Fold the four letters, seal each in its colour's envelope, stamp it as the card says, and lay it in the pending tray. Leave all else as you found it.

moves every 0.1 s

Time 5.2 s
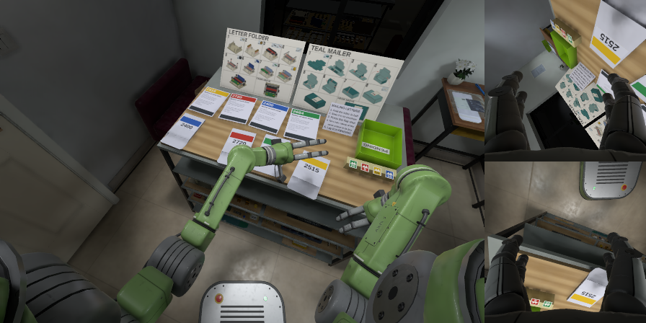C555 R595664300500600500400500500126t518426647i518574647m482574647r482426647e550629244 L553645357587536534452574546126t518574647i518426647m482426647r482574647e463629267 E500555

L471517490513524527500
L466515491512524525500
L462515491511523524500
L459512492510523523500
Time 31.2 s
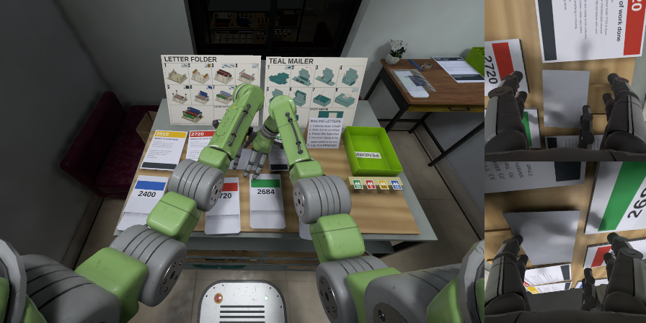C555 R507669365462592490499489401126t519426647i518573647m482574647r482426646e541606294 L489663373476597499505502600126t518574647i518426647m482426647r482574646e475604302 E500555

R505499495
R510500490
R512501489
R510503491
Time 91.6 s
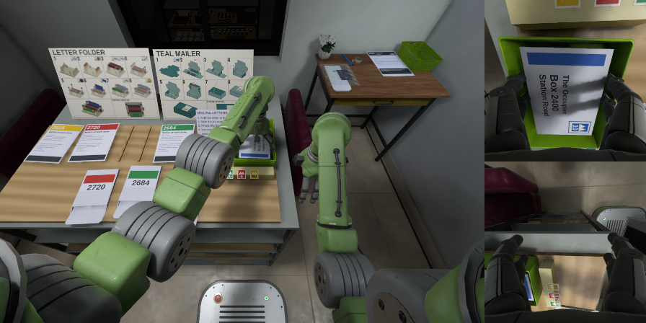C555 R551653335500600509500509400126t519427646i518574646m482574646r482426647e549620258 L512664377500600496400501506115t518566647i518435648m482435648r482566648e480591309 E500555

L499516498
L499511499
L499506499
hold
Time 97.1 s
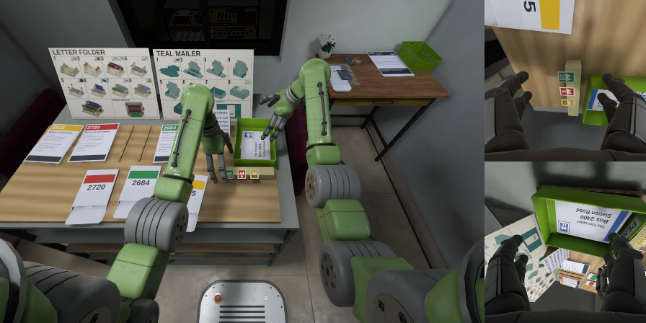C555 R523641391458588523500526403126t519427646i518574646m482574646r482426647e549606302 L483651348519598488509510599114t518566646i518435646m482435647r482565646e458607281 E500555

hold
hold
R500497499e500496500 L499497499e500499502
R500492499e500490500 L499491499e500493502
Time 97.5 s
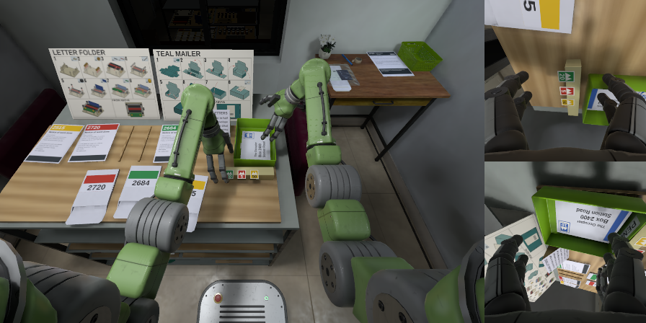C555 R523641391458588523500526403126t519427646i518574646m482574646r482426647e549606302 L483651348519598488509510599114t518566646i518435646m482435647r482565646e458607281 E500555

R500486499e500485500 L500486499e500487502
R499485498e500486501 L500486498e500487502
R499491498e500492501 L500492498e500492502
Re500496500 Le500497502
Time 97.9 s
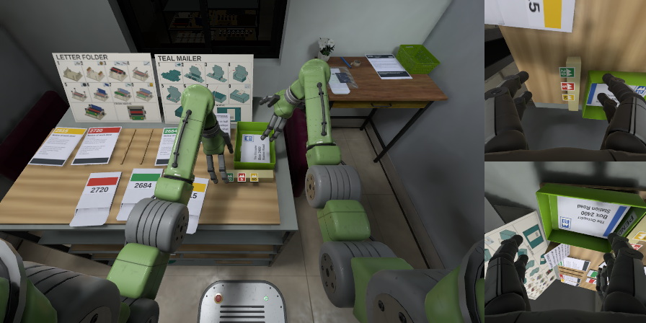C555 R523641391458588523500526403126t519427646i518574646m482574646r482426647e549606302 L483651348519598489509510599114t518566646i518435646m482435647r482565646e458607281 E500555

hold
hold
hold
hold
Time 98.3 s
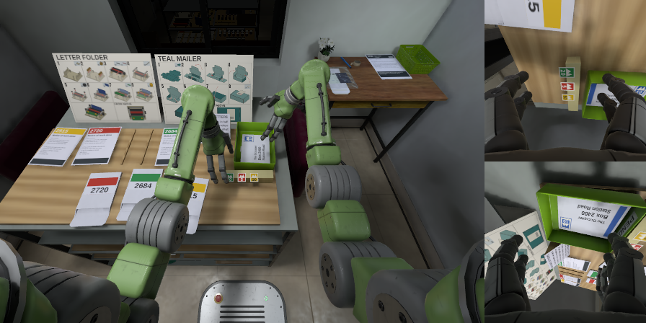C555 R522641391458588523500526403126t519427646i518574646m482574646r482426647e549606301 L483652348519598488509510599114t518566646i518435646m482435647r482565646e458607281 E500555

B500502500
B500506500
B500512500
R498499499 L498499499 B501518500
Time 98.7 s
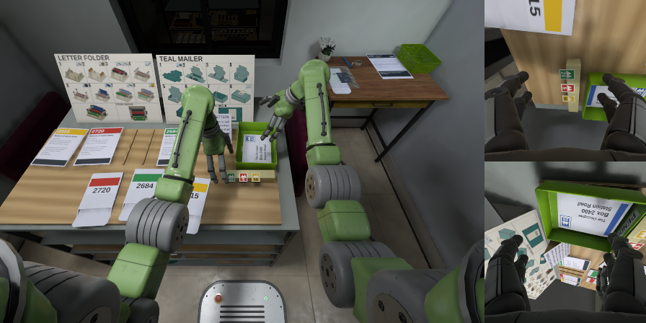C555 R522641391458588523500526403126t519427646i518574646m482574646r482426647e547606301 L483652348518598488509510599114t518566646i518435646m482435647r482565646e456607281 E500555

B501523500
B501528499
B501533499
B501538499
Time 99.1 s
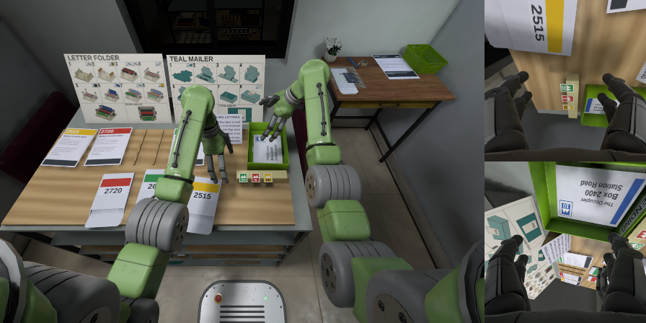C555 R522641391458588523500526403126t519427646i518574646m482574646r482426647e548605301 L483651348519598488509510599114t518566646i518435646m482435647r482565646e457607281 E500555

B501543500
B502547500
B502551499
B502555499
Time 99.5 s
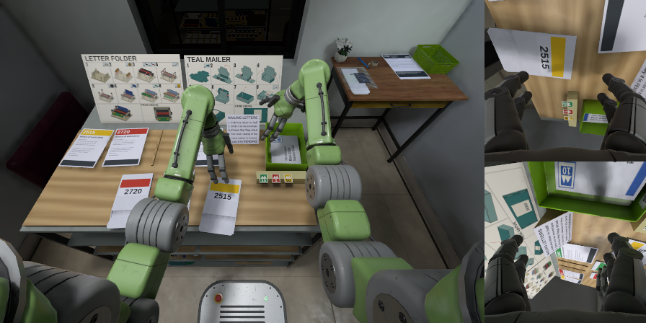C555 R522641391458588523500526403126t519427646i518574646m482574646r482426647e551606302 L483651348519598488509510599114t518566646i518435646m482435647r482565646e460607281 E500555

B502559499
B502562500
B502565499
B502567499
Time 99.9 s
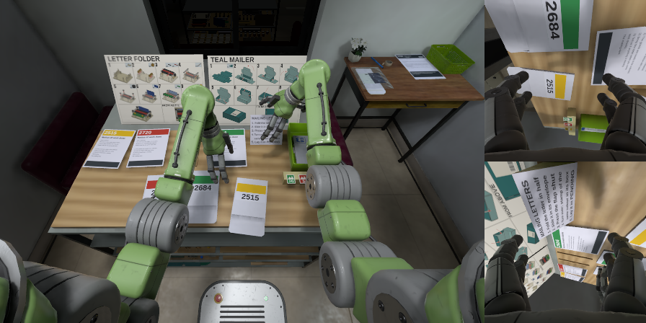C555 R522641391458588523500526403126t519427646i518574646m482574646r482426647e552606301 L483651348519598488509510599114t518566646i518435646m482435647r482565646e461607281 E500555

B502569499
B502570499
B503572499
B503573499
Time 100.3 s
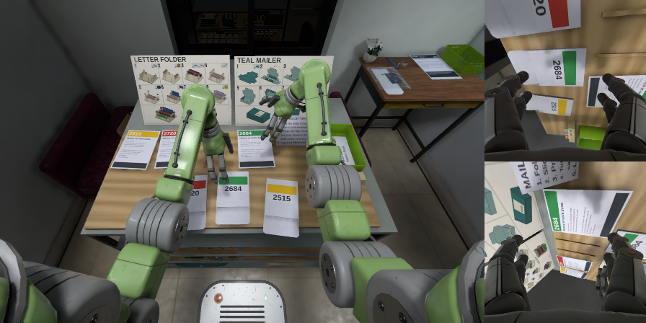C555 R522641391458588523500526403126t519427646i518574646m482574646r482426647e552606301 L483651348519598489509510599114t518566646i518435646m482435647r482565646e461607281 E500555

B502573499
B502573499
B502572499
B503571499
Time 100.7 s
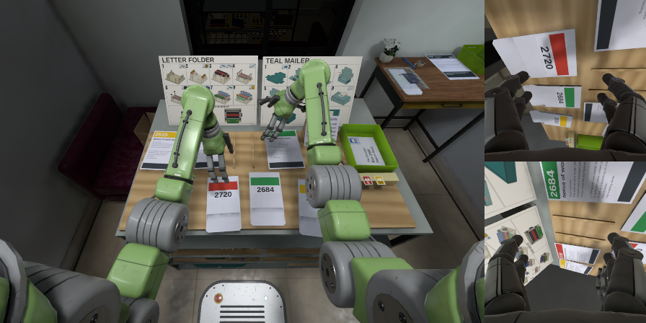C555 R523641391458588523500526403126t519427646i518574646m482574646r482426647e553606301 L484651348519598489509510599114t518566646i518435646m482435647r482565646e462607281 E500555

B502570499
B502569499
B502566499
B503564499
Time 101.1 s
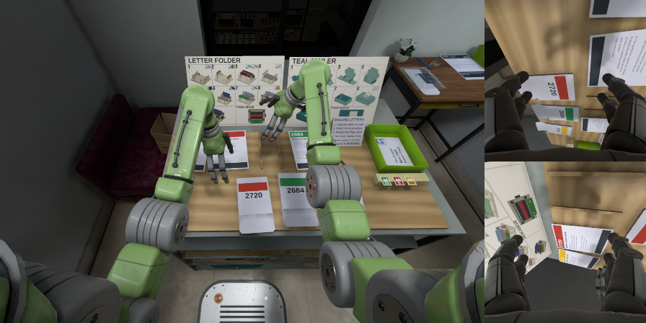C555 R523641391458588523500526403126t519427646i518574646m482574646r482426647e552606301 L484651348519598488509510599114t518566646i518435646m482435647r482565646e461607281 E500555

B502561500
B502558500
B502554499
B502550499
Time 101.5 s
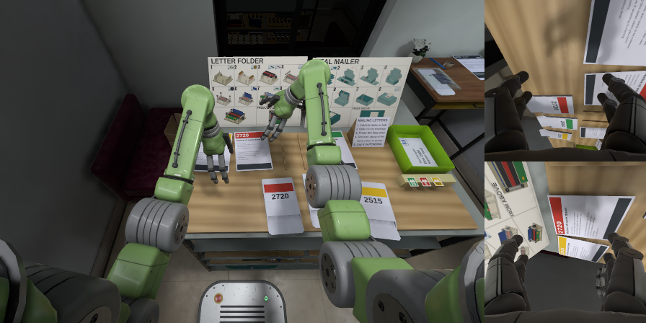C555 R523641391458588523500526403126t519427646i518574646m482574646r482426647e552606301 L484651348519598488509510599114t518566646i518435646m482435647r482565646e461607281 E500555

B501546499
B501542500
B501537499
B501532500
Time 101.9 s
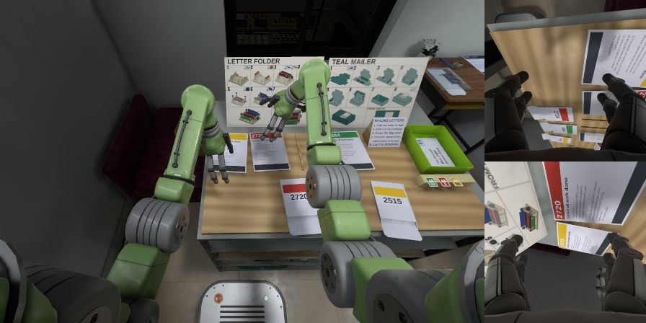C555 R523641391458588523500526403126t519427646i518574646m482574646r482426647e549606301 L484651348519598488509510599114t518566646i518435646m482435647r482565646e458607281 E500555

B501527500
B501522500
B501516499
B500511500
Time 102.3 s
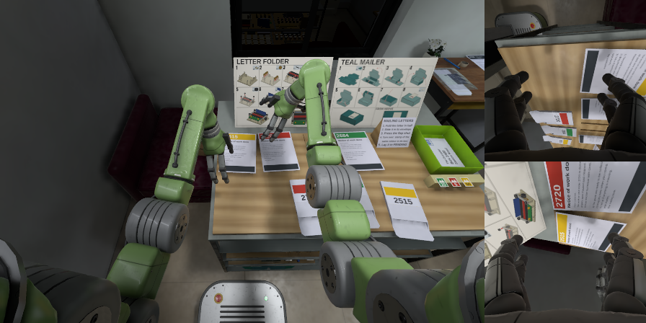C555 R523641391458588523500526403126t519427646i518574646m482574646r482426647e550606301 L484652348519597488509510599114t518566646i518435646m482435647r482565646e459607281 E500555

hold
hold
hold
hold
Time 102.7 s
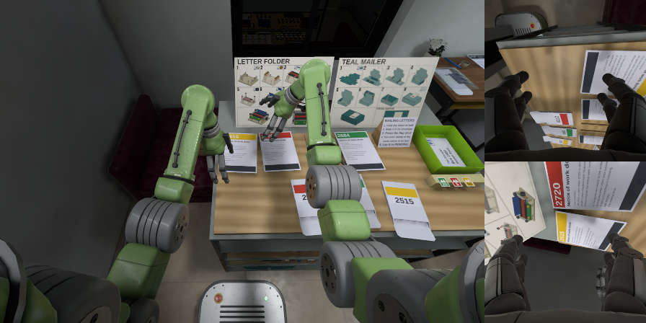C555 R523641391458588523500526403126t519427646i518574646m482574646r482426647e549606302 L483651348519598489509510599114t518566646i518435646m482435647r482565646e457607281 E500555

hold
hold
hold
hold
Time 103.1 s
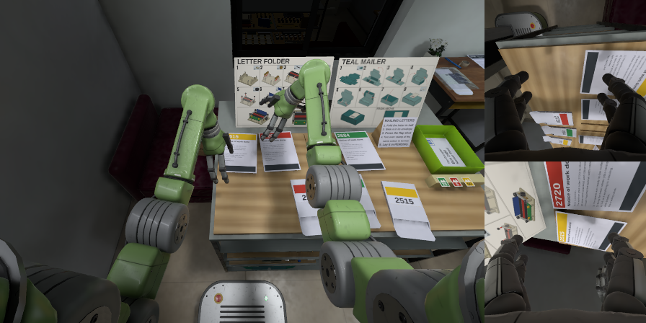C555 R523641391458588523500526403126t519427646i518574646m482574646r482426647e549605301 L484651348519598488509510599114t518566646i518435646m482435647r482565646e458607281 E500555

hold
hold
Rt500502502i500499501m500499501r500501501
Rt500523509i500493503m500494503r500512505
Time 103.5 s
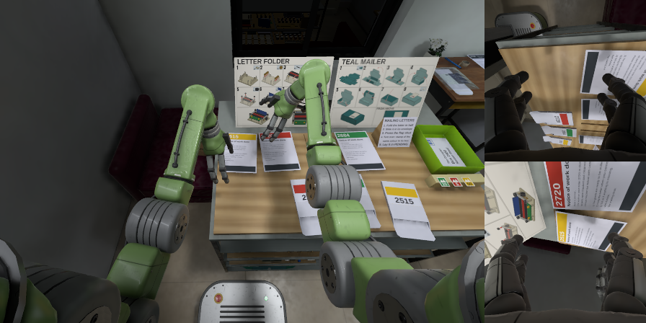C555 R523641391458588523500526403126t519428647i518574647m482574647r482427647e549606302 L483651348519598488509510599114t518566646i518435646m482435647r482565646e458607281 E500555

Rt500557510i500470510m500472509r500534510
Rt500584498i500449510m500449510r500547509
Rt500588478i500449506m500449507r500546505
Rm500458501r500538500
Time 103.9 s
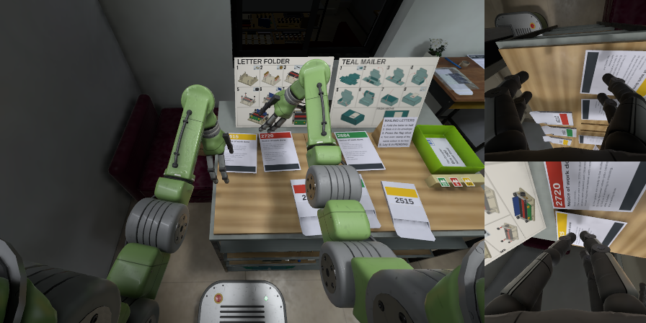C555 R523641391458588523500526403000t519519646i518529657m482527658r482474657e549606301 L484651348519598488509510599114t518566646i518435646m482435647r482565646e458607281 E500555

Rt500527484
Rt499514491m500492499r500508499
Rt498508494i500477495m500495495r500505495
Rt491494500i500473481m500495482r500506481
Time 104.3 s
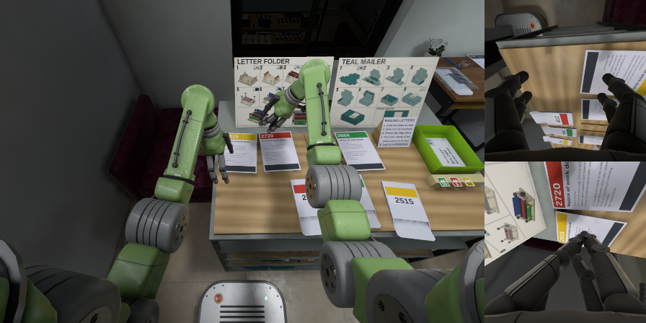C555 R523641391458588523500526403000t518523644i518532657m482510655r482490655e549606301 L484651348519598488509510599114t518566646i518435646m482435647r482565646e458607281 E500555

Rt485481503i500477462m500494463r500504464
Rt486480502i500485455m500501458r500498461
Rt490481502m500505469r500495469
Rt495491499i500502483r500500484
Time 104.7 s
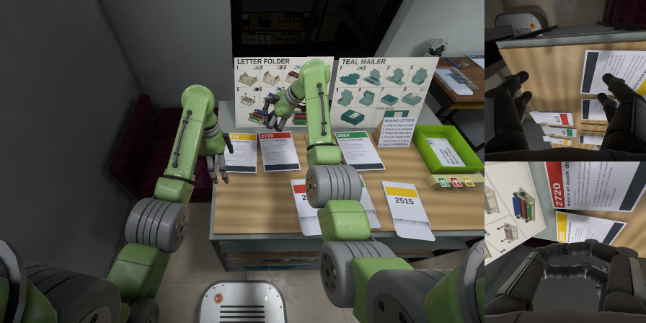C555 R523641391458588523500526403000t502500646i518511612m482508611r482491612e549606301 L484651348519598488509510599114t518566646i518435646m482435647r482565646e458607281 E500555

Rt498496499i500502495r500496497
Rt500500499m500502498r500498498
R500501499i500500499m500501499 L500501498t500502500i500497500m500497500r500503500
R499505501t500501500 L500508497t500508500i500491500m500492500r500509500
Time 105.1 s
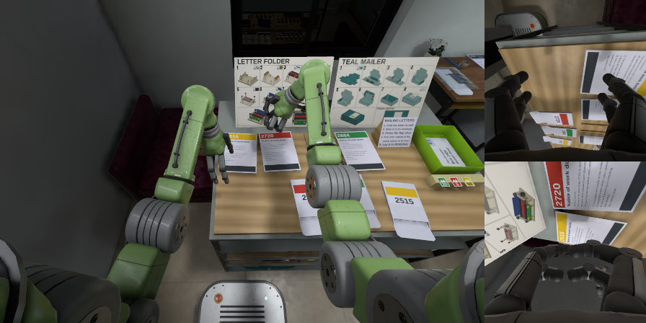C555 R523642391458588523500526403000t501499645i518512609m482511608r482489609e549606302 L484652348519598489509510599117t518567646i518433646m482433647r482567646e458607281 E500555

R499511504t500501500 L500517496m500492500
R498519508501500500500t500501501i500499499 L499527495500499500500
R497526512502500500500 L499532494
R496533515502499500500 L500528495500499500500
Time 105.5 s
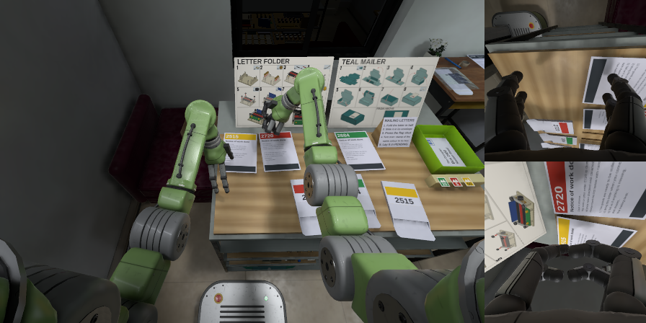C555 R522651396458587524501526404000t501500646i518511608m482511608r482489608e548607304 L483663346519598488508510599126t518574646i518426646m482426646r482574646e457614279 E500555

R496535516502499500500 L500519496
R497532514502500500500 L500509497
R498527512503500500500
R499520508
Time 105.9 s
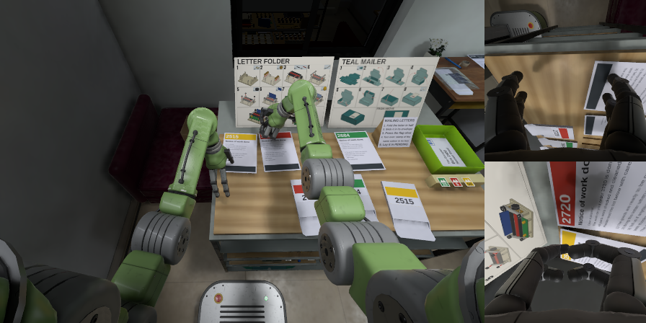C555 R520664402457587525502529404000t501500646i518511608m482511608r482489608e548608308 L484667345519598488507510599126t518574646i518426646m482426646r482574646e457617277 E500555

R499512505
R499505501
hold
hold
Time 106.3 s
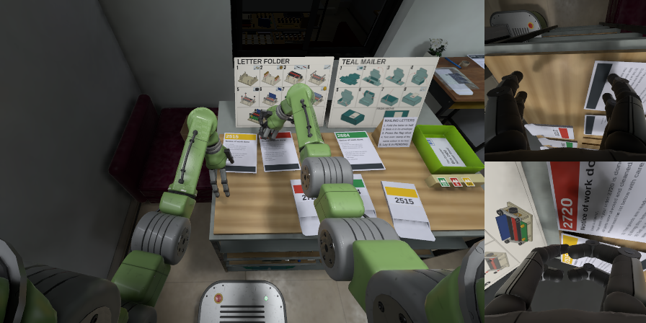C555 R520666403457587526502529404000t501500646i518511608m482511608r482489608e548608309 L484667345519598488507510599126t518574646i518426646m482426646r482574646e457617277 E500555

hold
R500499499
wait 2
R500503499 L500505499
R499507499 L499511499
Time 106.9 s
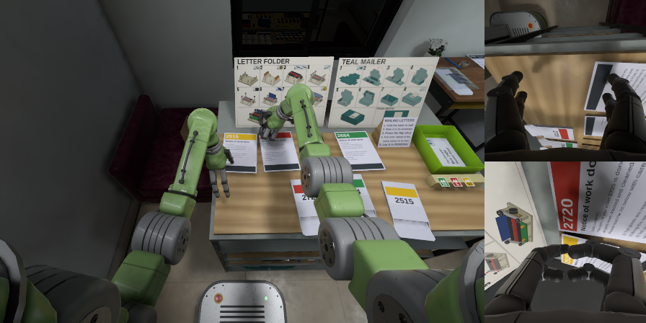C555 R520667403457587526501529404000t501500646i518511608m482511608r482489608e548608309 L484669345519598488507510599126t518574646i518426646m482426646r482574646e457618277 E500555

R499509499 L500514499500499499500
R499509499 L500513499
R499509499 L500511499
R498510498 L499508499
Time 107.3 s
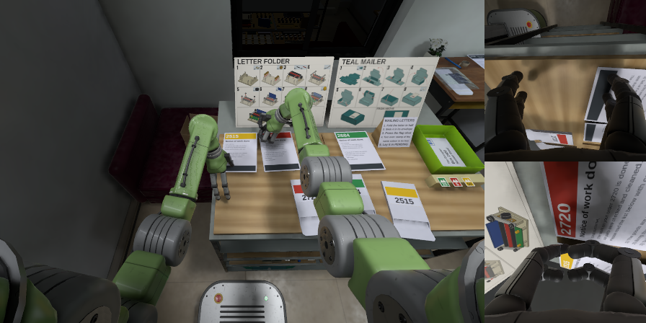C555 R520672403457587526502529404000t501500646i518511608m482511608r482489608e548608310 L484674346520597488506511599126t518574646i518426646m482426647r482574646e457620277 E500555

R498509498 L500504499
R498508498
R496505499 L500501498
R493502499
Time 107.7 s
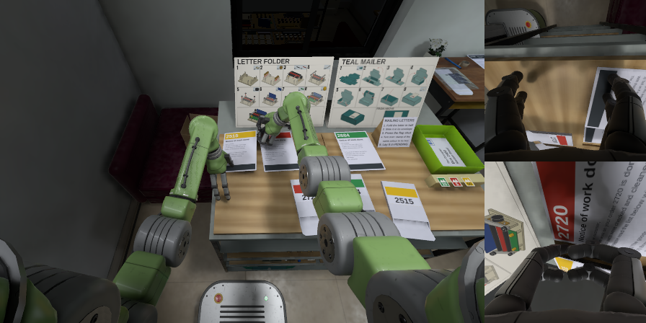C555 R518675403457587526502529404000t501500646i518511608m482511608r482489608e547609310 L483674346520597489506510599126t518574646i518426646m482426646r482574646e457621277 E500555

R491500499
R491498499 Lt501500501
R492494498
R493489497
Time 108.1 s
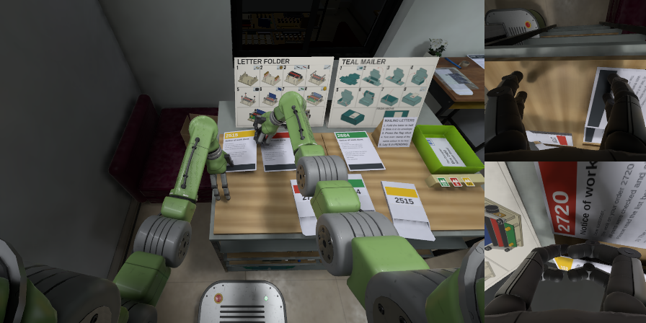C555 R515673403457587526502529404000t501500646i518511608m482511608r482489608e545609310 L484674346520597489506510599126t518574647i518426646m482426646r482574646e457621277 E500555

R494485495 L501500499500500502500r500500501
R494482493 L501500499500500505500
R494478489501498500500 L502500499499500508500
R494476484502496501500 L503500499499500509500
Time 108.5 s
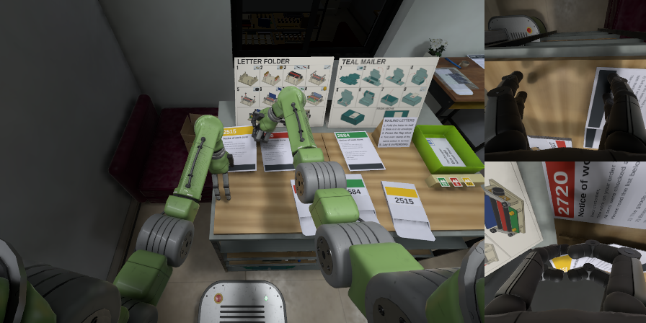C555 R513667401457587526502530405000t501500646i518511608m482511608r482489608e545610307 L484674346514599490506510599126t519574647i518426646m482426646r482574647e458621277 E500555

R495476478503494502500 L503500498500500511500
R496477474503493503500 L503501498500500511500
R497481469503492504500 L502501499500500507500t500500499r500499500
R497486466503492505500 L501500499
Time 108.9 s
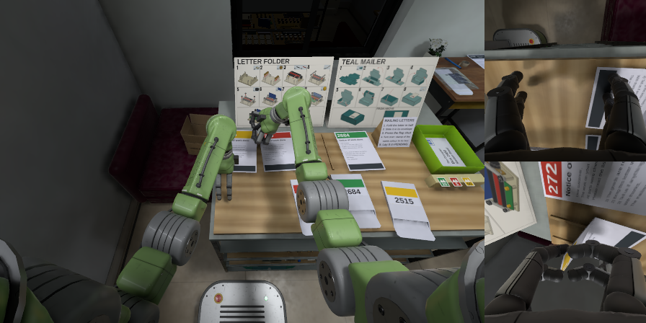C555 R511657389451583526511536407000t501500646i518511608m482511608r482489608e545616298 L484674346500600491504509599126t519574647i518426646m482426646r482574647e461620278 E500555

R497493465502492505500
R497498467501492505500 Lt499500500
R498504472499493504500 Lr500499500
R499508476499494503500 L500498498
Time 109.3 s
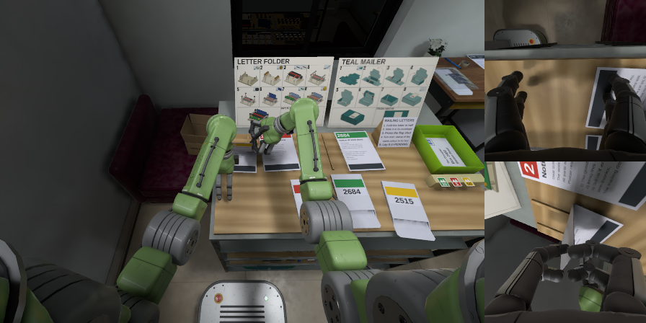C555 R510656378445580523517538409000t501500646i518511608m482511608r482489608e547622288 L485674346500600490504510599126t518574646i518426646m482426646r482574647e462620278 E500555

R499511482499495502500 L499493494
R499513485498497502500 L498488488
R500515489497498501500 L498483479
R500516492497499500500 L498481473499500502500
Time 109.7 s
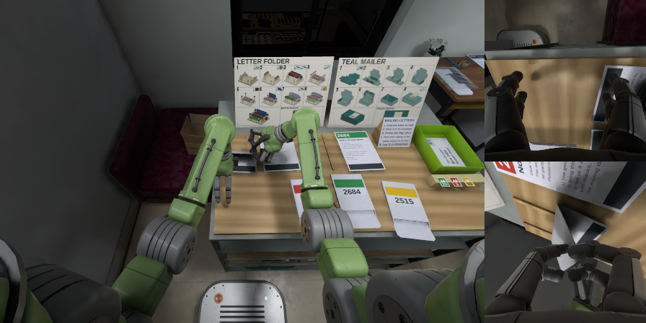C555 R509663371442579518521535409000t501500646i518511608m482511608r482489608e548625283 L484669340500600490504510599126t518574646i518426646m482426647r482573647e461618274 E500555

R499517495496502498500 L499483477499500504500
R498517496495504496500 L500488488500500505500
R499517497494505494500 L501496503500500502500
R499516498493505493500 L501502516499500499500e503496516
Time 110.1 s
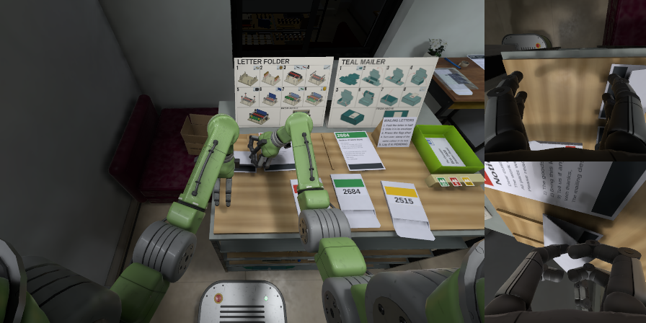C555 R509670370447584514517527405000t501500646i518511608m482511608r482489608e546626284 L484665338496599490504510599126t518574646i518426646m482426647r482573647e461616271 E500555

R499512498494504494500 L501509525499500497500e503496523
R499507497496503496500e497498503 L501512528500501496500e503500525
R501497496497502498500 L501515523
R501487495498502499500 L501513515501500499500
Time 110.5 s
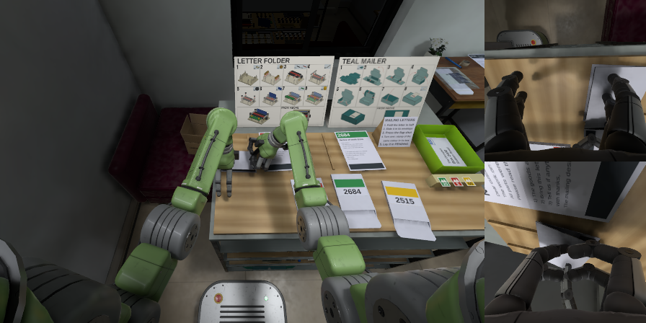C555 R509671369452587511515520403000t501500646i518511608m482511608r482489608e545624284 L485670347500599489505511599126t518574646i518426646m482426647r482573647e462615280 E500555

R498485492493504497500 L500509506
R493489489487506495500
R490492489483508494500
R489496489482509494500
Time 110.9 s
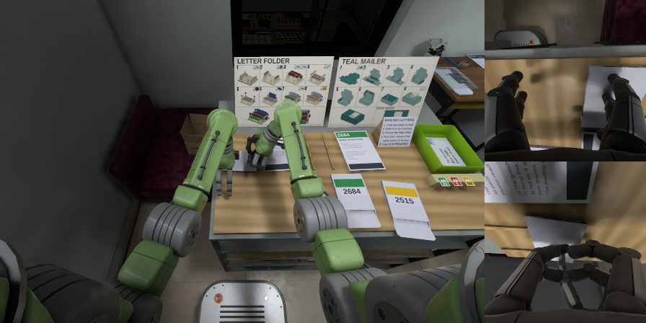C555 R507667365459591499506501400000t501500646i518511608m482511608r482489608e543619288 L485672349500599490505510599126t518574646i518426646m482426647r482573647e462616282 E500555

R490497492486507495500
R494498494490505496500
R497498496 L501499499
hold
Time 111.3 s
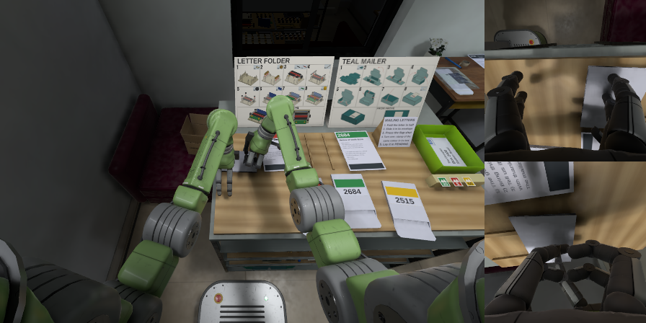C555 R505667362463592490499489401000t501500646i518511608m482511608r482489608e540614292 L485672349500599490505510599126t518574646i518426646m482426647r482573647e463616281 E500555

hold
hold
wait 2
R500500499
R500500499
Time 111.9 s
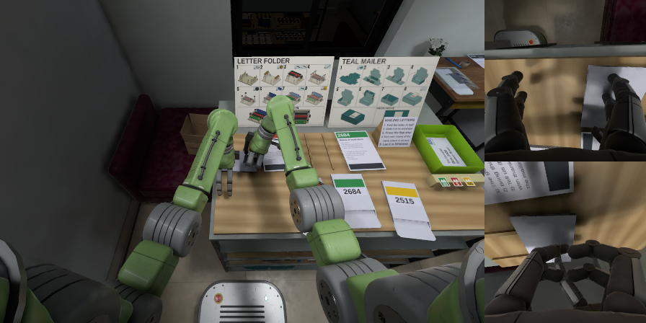C555 R505667363463592490500489401000t501500646i518511608m482511608r482489608e540614292 L485672349500599490505510599126t518574646i518426646m482426647r482573647e462616281 E500555

R500500499
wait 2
Rt500496502i500501504m500501504r500499504
Rt504478507i500509521m500509521r500490521
Rt510454507i500533537m500533537r500466537
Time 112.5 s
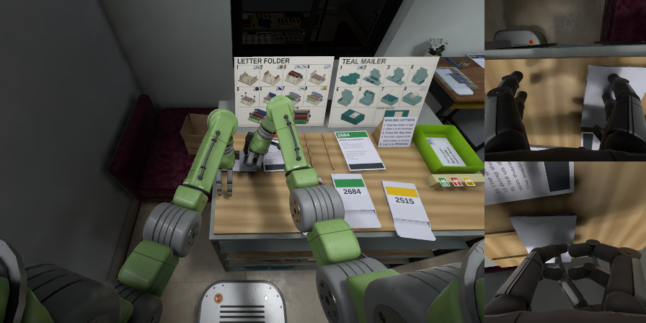C555 R505667363463592490500489401003t501494649i518513615m482513615r482487615e540614292 L485672349500599490505510599126t518574646i518426646m482426647r482573647e462616281 E500555

Rt515439500i500550533m500550533r500450533
Rt511450495i500552517m500552517r500448517
Rt506469492
Rt504487495i500516498m500516498r500484498
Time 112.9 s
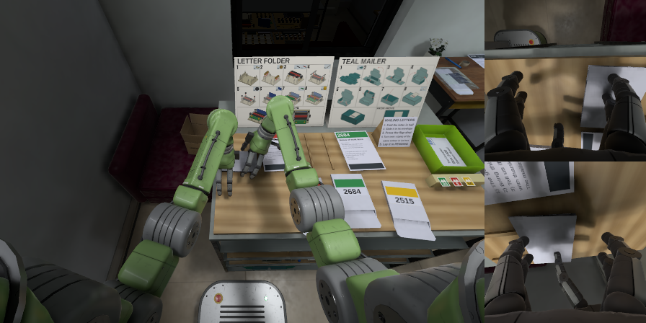C555 R505667363463592490500489401122t515431649i518569648m482569648r482431648e540614292 L485672349500599490505510599126t518574646i518426646m482426647r482573647e462616281 E500555

hold
hold
R495504500
R490509500500499500500 L499498499
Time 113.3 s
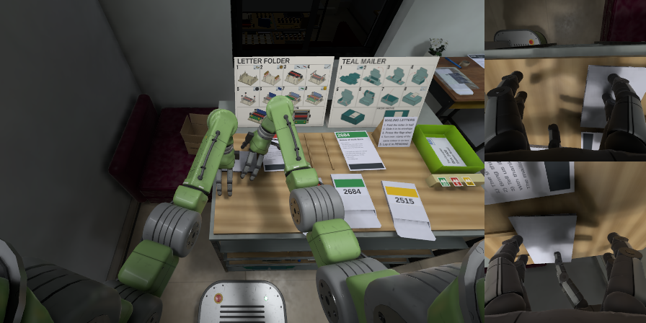C555 R504668363463592490500489401126t518426646i518574647m482574647r482426647e540614293 L485672349500599490505510599126t518574646i518426646m482426647r482573647e462616281 E500555

R491509499 L497489499
R496505499 L496480501
R499505498 L496477513501500504500
R500507497 L497481527503500509500
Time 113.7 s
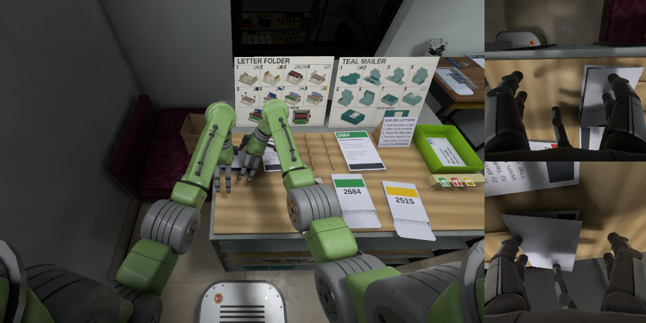C555 R502671363463592490500489401126t518426646i518574647m482574647r482426646e539615293 L484666351498600490504510599126t518574646i518426646m482426647r482573647e463612283 E500555

R501510496 L500490539505500512500
R501512495 L502499544505500514500
R500515494t501501501 L503503538504500512500
R499518494 L502503528504501508500
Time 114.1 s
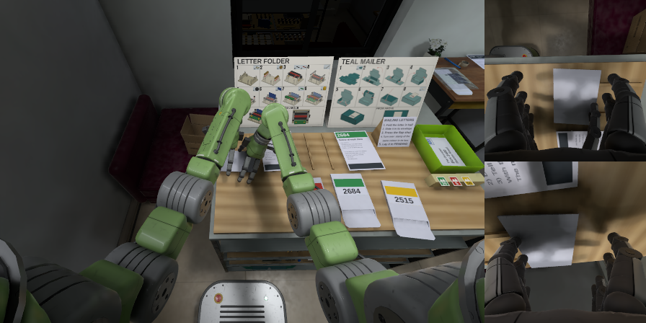C555 R501673363463593493500493400126t516424645i518574647m482574647r482426646e539617292 L483664368481598495503505600126t518574646i518426646m482426647r482573647e470607299 E500555

R499517494t503503502 L501502515503501504500
R499516495
R500510499t504509504 L499501502
R500505500t504512505
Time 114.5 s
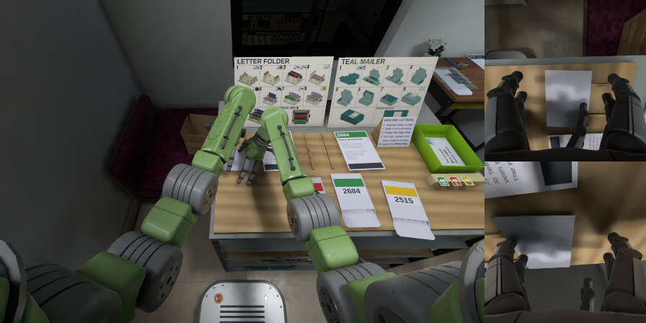C555 R501674363463593496500496400126t517418643i518574647m482574647r482426646e539619290 L483664372477597498504503600126t518574646i518426646m482426647r482573647e471606301 E500555

R501500502t504513505
R501496502493500501500t504513505
R501494501t503512504
R501492499t502511504
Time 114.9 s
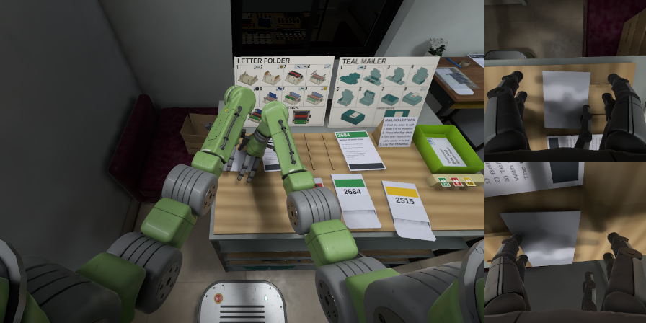C555 R502671363463592492500492400126t520427647i518574647m482574647r482426646e539616292 L483665371477597498504503600126t518574646i518426646m482426647r482573647e471606299 E500555

R501494498
Rt500502501
Rt498494498
Rt498492497
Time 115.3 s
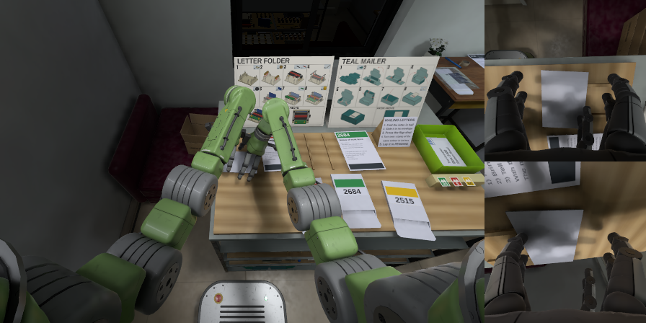C555 R502670363462592490500489401124t521434650i518574647m482574647r482426646e539614293 L483664371477597498504503600126t518574646i518426646m482426647r482573647e471606300 E500555

hold
hold
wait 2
R499499498
R499498498
